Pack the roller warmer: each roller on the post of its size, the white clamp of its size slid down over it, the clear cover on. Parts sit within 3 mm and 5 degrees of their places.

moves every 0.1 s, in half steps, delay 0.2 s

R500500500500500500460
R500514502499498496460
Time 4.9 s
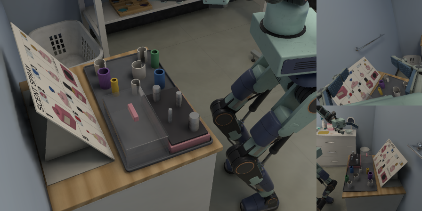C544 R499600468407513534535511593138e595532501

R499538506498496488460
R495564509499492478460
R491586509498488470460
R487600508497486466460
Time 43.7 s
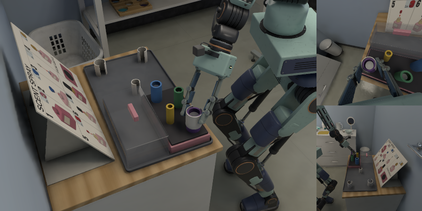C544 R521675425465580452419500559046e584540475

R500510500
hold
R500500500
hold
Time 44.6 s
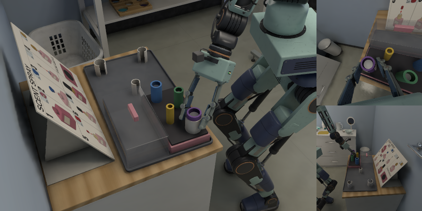C544 R521678425464580451419500559055e583544468

R500474500
R500448500
R498422502500502500500
R491410509500506500500
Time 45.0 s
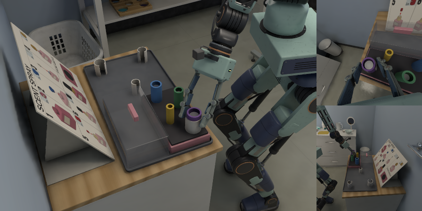C544 R521675425464580452419500559055e583542471

R465432537500516500500
R438472567500526500500
R428498576500532500500
R428500578500538500500
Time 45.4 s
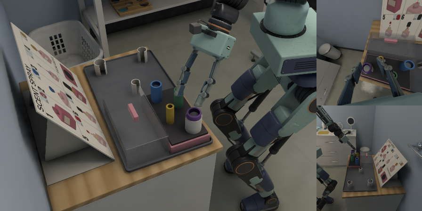C544 R516659431460580455425500566055e588534492

R432500576500538502500
R433500572500538502500
R434500567500538502500
R435502569500538502500
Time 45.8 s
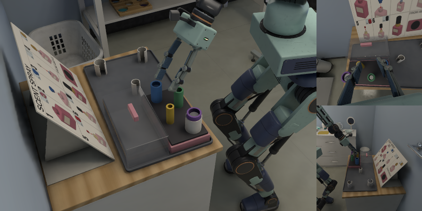C544 R501660447450580466445500583055e586535492

R435510569500536500500
R435522571500538500500
R440544567500536502500
R447560556500534502500
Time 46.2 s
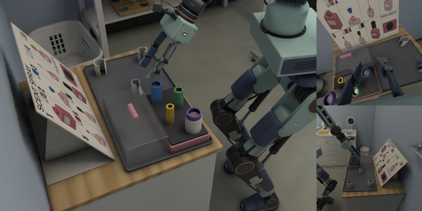C544 R487661463442580481470501595055e582537487

R465568537502528502500
R482562519502520502500
R497538505500510502500
hold
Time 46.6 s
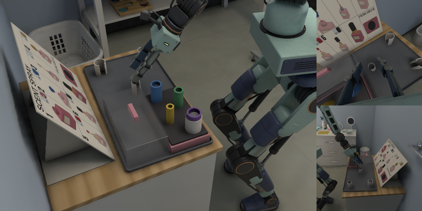C544 R478674473439579495493500600055e572546470

hold
hold
hold
hold
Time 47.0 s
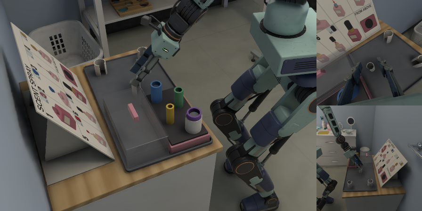C544 R478677474438579497496500600055e570551463

R500526500500500500487
R498552498
R496552499
R498534500
R502516500
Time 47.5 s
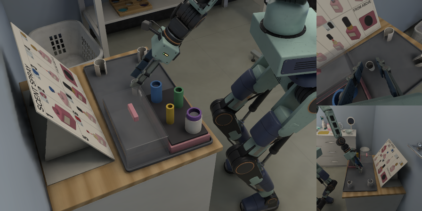C544 R477682473439579497496500600043e567555458

R502506498500500498500
hold
hold
R500500500500500500483
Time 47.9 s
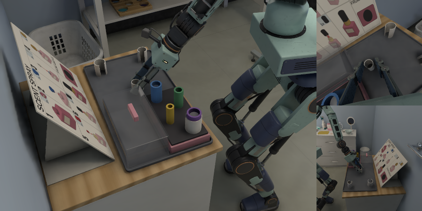C544 R477687473439579497496500600042e565559455

hold
hold
hold
R500496500
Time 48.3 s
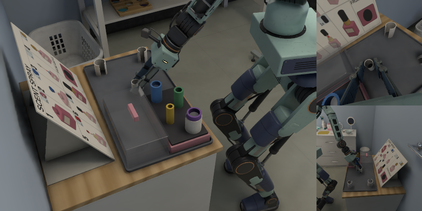C544 R477687473439579497496500600028e565559455

R500478500
R502454498500498500500
R507432493500488500500
R512418484500476500500
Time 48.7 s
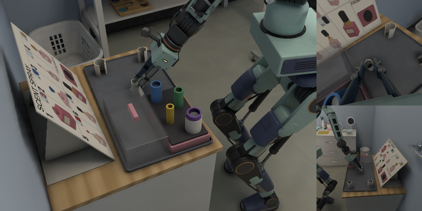C544 R477685473439579497496500600028e566557457

R520418471500470500500
R529428458500468500500
R535444445500468500500
R540460440500468500500
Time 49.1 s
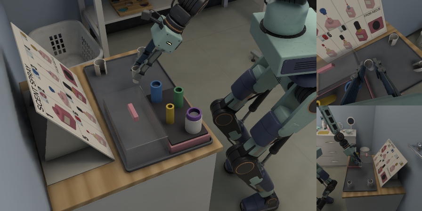C544 R480669470440579488481500598028e574543474

R544472438500466500500
R545480433500466500500
R547488431500468498500
R549494429500468498500
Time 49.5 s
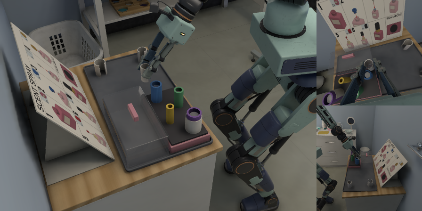C544 R488659457444579474458500591028e581536489

R551498427498468500500
R553504426498468500500
R541514442500476500500
R523520465500486498500
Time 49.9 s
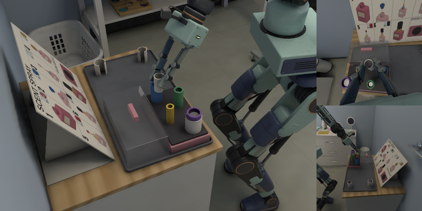C544 R499657442452579462437500578028e583535494

R510514485
R504504497498498500500
R500502502
hold
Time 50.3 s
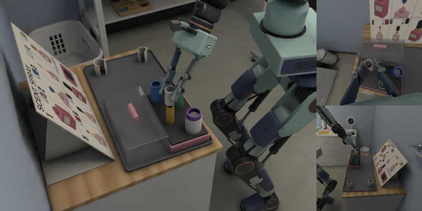C544 R504660433458579456428500570028e582536490

hold
R499502496
R499504492
R499508492
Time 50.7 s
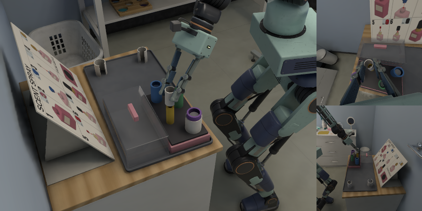C544 R505660433457579456428500569028e581536490

R500508498
R500510500
R500510500
R500508500
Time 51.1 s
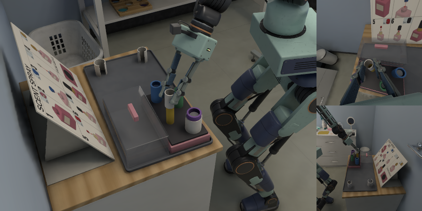C544 R504662432457579456428500570028e581537488

hold
hold
hold
R500512500
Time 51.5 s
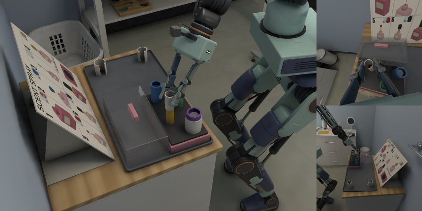C544 R504663432457579456428500569028e580537486

R500528500
R500542500502500498500
R500546500
R500544500500500500500
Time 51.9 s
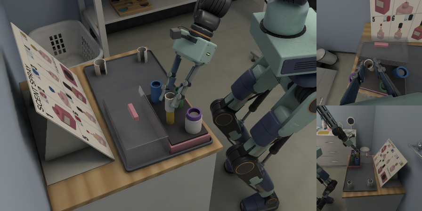C544 R504666432457579456428500570028e579538483

R500540500
R500532500
R500522500
hold
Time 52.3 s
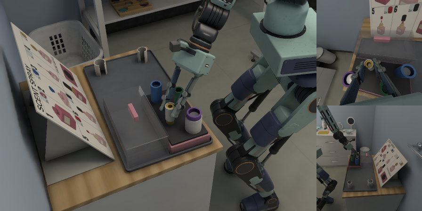C544 R504675432458579456428500570028e575543473

hold
hold
R500500500500500500510
R500500500500500500509
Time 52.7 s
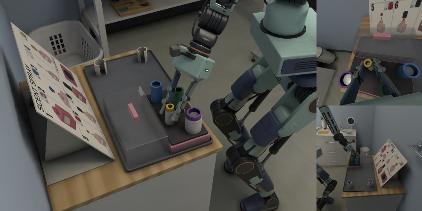C544 R504678432458579456428500570028e574545470

hold
hold
hold
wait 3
R500488500
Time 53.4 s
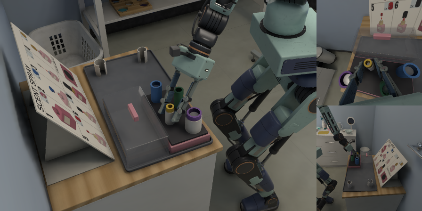C544 R504678432458579456428500570037e574545470

R500464500
R500436502
R498412502500502500500
R479420523500510500500
